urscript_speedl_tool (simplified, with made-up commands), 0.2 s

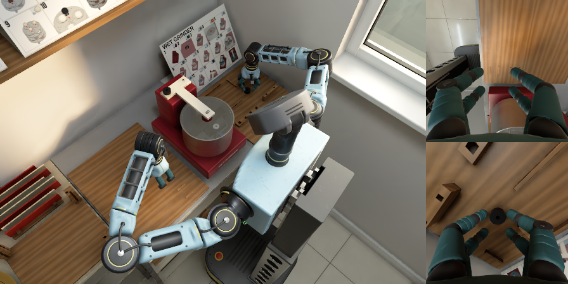R 185 1254 1091, -1 100 0, -100 -1 -1, 29, tips 19 -22 131, 19 23 131, -19 23 131, -19 -23 131. L -177 1042 495, 0 100 0, -72 0 70, 43, tips 19 30 131, 19 -29 131, -19 -29 131, -19 29 131. Base. Camera 1311, 1 85 52, 100 -1 0

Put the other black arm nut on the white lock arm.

right: speedl(in_tool([0.005, 0.001, 0.074, 0.00, 0.00, 0.00]), a=5)
right: rq_move(208)
right: set_thumb([0.002, 0.022, -0.006])
right: set_index([0.000, -0.036, -0.011])
right: set_middle([0.000, -0.038, -0.012])
right: set_ring([0.000, 0.041, -0.011])
left: speedl(in_tool([0.000, 0.000, 0.000, 0.00, 0.00, 0.00]), a=5)
left: rq_move(158)
left: set_thumb([0.000, 0.000, 0.000])
left: set_index([0.000, 0.000, 0.000])
left: set_middle([0.000, 0.000, 0.000])
left: set_ring([0.000, 0.000, 0.000])
set_base([0.000, 0.000, 0.00])
